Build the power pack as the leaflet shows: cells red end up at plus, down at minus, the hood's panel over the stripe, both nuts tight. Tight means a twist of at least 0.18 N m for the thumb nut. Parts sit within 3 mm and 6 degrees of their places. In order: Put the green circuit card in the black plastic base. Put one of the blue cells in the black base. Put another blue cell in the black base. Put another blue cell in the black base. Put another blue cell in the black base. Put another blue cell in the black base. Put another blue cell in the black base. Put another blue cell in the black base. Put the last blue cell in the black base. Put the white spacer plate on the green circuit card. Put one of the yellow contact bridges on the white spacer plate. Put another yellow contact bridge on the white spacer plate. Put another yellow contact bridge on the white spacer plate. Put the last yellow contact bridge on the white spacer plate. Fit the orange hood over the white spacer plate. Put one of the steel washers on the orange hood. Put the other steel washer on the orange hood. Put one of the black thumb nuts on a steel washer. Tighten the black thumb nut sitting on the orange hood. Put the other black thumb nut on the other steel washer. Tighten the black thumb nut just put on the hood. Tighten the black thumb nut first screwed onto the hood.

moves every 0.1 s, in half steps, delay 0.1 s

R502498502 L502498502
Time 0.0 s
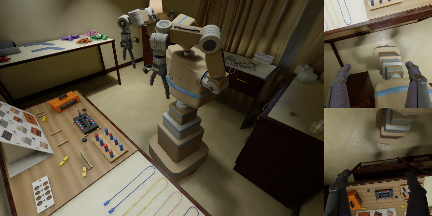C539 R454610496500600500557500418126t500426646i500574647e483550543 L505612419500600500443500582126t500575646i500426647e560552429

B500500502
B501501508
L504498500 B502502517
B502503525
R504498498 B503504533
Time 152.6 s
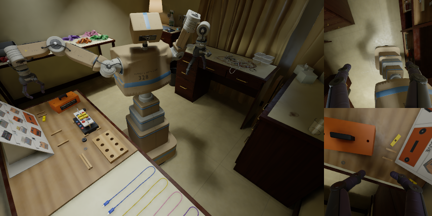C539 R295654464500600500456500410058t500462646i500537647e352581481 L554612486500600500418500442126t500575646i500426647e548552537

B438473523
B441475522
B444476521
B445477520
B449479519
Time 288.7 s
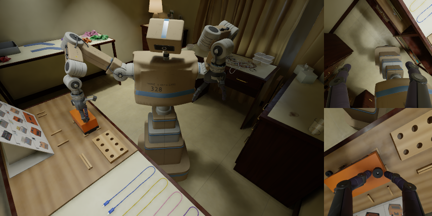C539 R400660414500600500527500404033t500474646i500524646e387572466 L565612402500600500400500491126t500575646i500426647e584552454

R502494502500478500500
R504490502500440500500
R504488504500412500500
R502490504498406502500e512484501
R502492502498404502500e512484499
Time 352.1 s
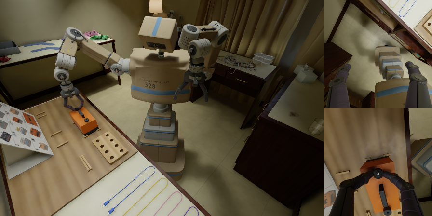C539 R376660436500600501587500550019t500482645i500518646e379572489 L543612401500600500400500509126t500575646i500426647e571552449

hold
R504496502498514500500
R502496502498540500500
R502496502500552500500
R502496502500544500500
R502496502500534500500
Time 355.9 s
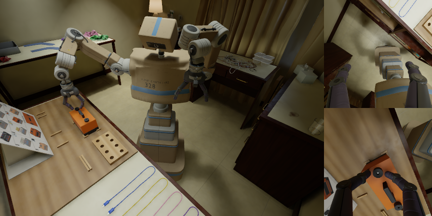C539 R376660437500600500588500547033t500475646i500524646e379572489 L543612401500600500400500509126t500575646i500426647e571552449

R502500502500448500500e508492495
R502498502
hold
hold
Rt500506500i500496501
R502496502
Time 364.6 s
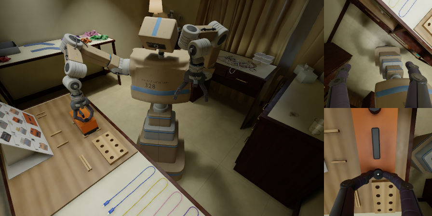C539 R400660413500600500583500556018t500483645i500517646e386574464 L543612401500600500400500509126t500575646i500426647e571552449

R502496500500534502500
R504494496498524500500
R504494494498514500500
R504494494498506500500
hold
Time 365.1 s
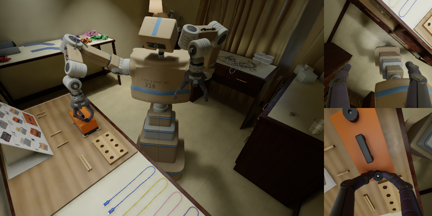C539 R400660413500600500593500536015t500484645i500516646e386574464 L543612401500600500400500509126t500575646i500426647e571552449

hold
Rt500514494i500477490
Rt500499500i500499500
Rt500498500i500502500
Rt500496500i500504500
Rt500495500i500506499
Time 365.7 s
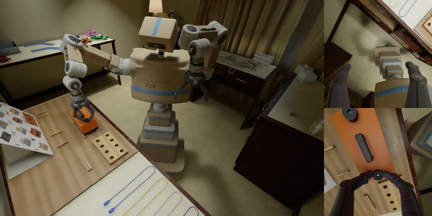C539 R400660412500600500593500536024t500480645i500521647e386574464 L543612401500600500400500509126t500575646i500426647e571552449

Rt500494500i500505499
hold
Rt500499500i500501500
R502498502500496500500
R502498502500488500500
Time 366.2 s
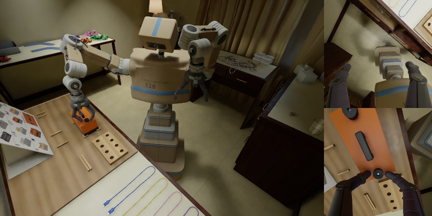C539 R400660412500600500593500537032t500476645i500524646e386574464 L543612401500600500400500509126t500575646i500426647e571552449

R502498502500486500500
hold
hold
Rt500504500i500496500
hold
Ri500496500
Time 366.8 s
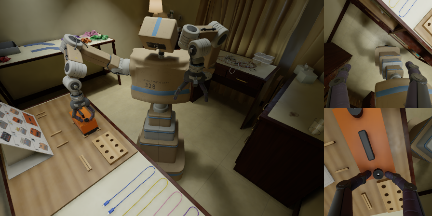C539 R400660412500600500591500542026t500479645i500521646e386574464 L543612401500600500400500509126t500575646i500426647e571552449

Rt500504500i500496500
Ri500501500
Rt500499500i500499500
Rt500509496i500483494
Rt500520491i500467485
Rt500528486i500459476
hold
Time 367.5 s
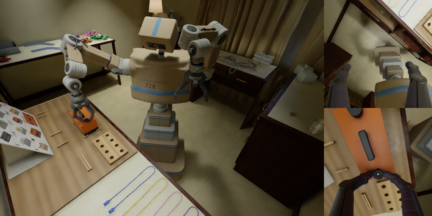C539 R400661413500600500591500542018t500483645i500518646e386574464 L543612401500600500400500509126t500575646i500426647e571552449

R502496500500502500500t500527486i500461476
R502496500500514500500
R504496500498526502500
R504496498498522502500
hold
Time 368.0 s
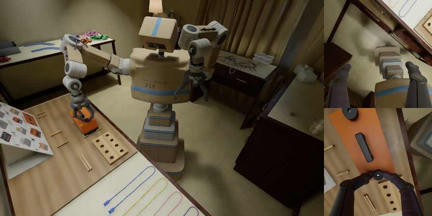C539 R400661413499600500595501531017t500483645i500518646e386574464 L543612401500600500400500509126t500575646i500426647e571552449

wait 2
Rt500514495i500478491
Rt500501500i500499500
Rt500498500i500502500
R502496500t500496500i500504500
Rt500489500i500510500
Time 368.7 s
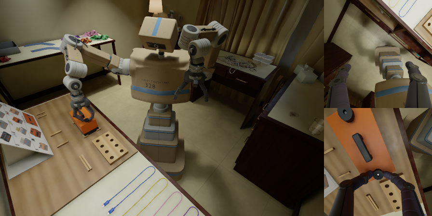C539 R400660413499600500595501530023t500481645i500521646e386574464 L543612401500600500400500509126t500575646i500426647e571552449

Rt500484500i500515500
Rt500488500i500511500
Rt500494500i500506500
Rt500499501
hold
R502486502
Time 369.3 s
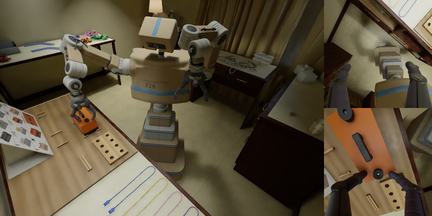C539 R400660412499600500595501530050t500466646i500533646e386574464 L543612401500600500400500509126t500575646i500426647e571552449

R502466502
R502442502
R504422502
R504418502
R504434502
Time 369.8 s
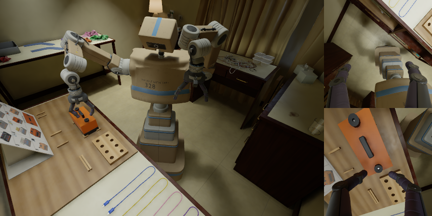C539 R400646413499600499595501530050t500466646i500533646e391567467 L543612401500600500400500509126t500575646i500426647e571552449

R502456502
R502480502502500500500
hold
hold
R502498502
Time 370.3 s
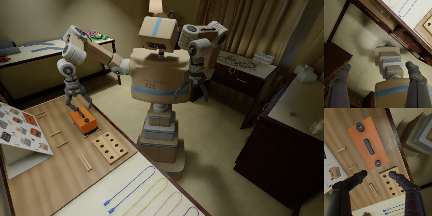C539 R400640413500600500595500530050t500466646i500533646e393565468 L543612401500600500400500509126t500575646i500426647e571552449

hold
hold
hold
hold
hold
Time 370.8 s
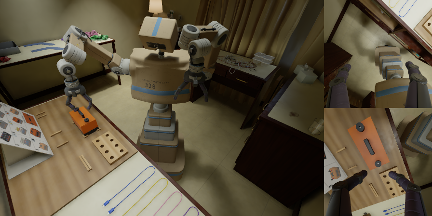C539 R400640413500600500595500530050t500466646i500533646e393565467 L543612401500600500400500509126t500575646i500426647e571552449

hold
hold
hold
hold
hold
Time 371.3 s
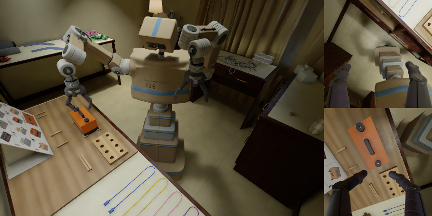C539 R400640413500600500595500530050t500466646i500533646e393565467 L543612401500600500400500509126t500575646i500426647e571552449

done
